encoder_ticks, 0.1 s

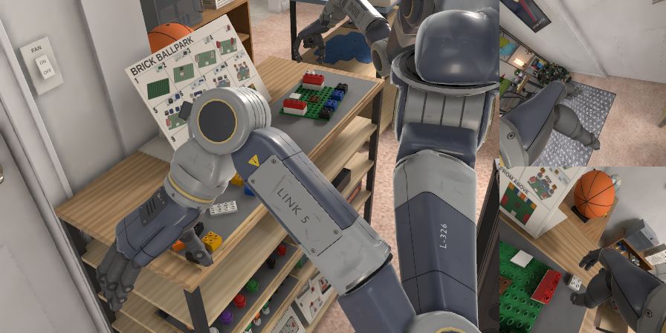R joints 71 49 -14 50 38 -74 -50, 409 -676 88, -1 1 -100, 98 -21 -1, 57, tips 15 11 124, 24 82 125, 6 83 125, -10 40 66, -22 39 60. L joints 85 71 -61 119 53 -102 49, 402 410 296, 0 0 -100, -83 -57 0, 96, tips 15 12 123, 21 -106 124, 4 -106 125, -13 -107 122, -28 -104 102. Torso joints 687. Base. Camera 144 747 755, 27 -75 -60, -96 -28 -9
2856,2609,1890,2621,2483,1201,1484,57,15,11,124,24,82,125,6,83,125,-10,40,66,-22,39,60,3019,2855,1352,3403,2647,889,2601,96,15,12,123,21,-106,124,4,-106,125,-13,-107,122,-28,-104,102,687,0,0,2048

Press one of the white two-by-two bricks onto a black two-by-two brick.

2842,2645,1900,2518,2495,1260,1440,57,15,11,124,24,82,125,6,84,125,-10,40,66,-21,39,60,3019,2855,1352,3403,2647,889,2601,96,15,12,123,21,-106,124,4,-106,125,-13,-107,122,-28,-104,102,687,0,0,2048
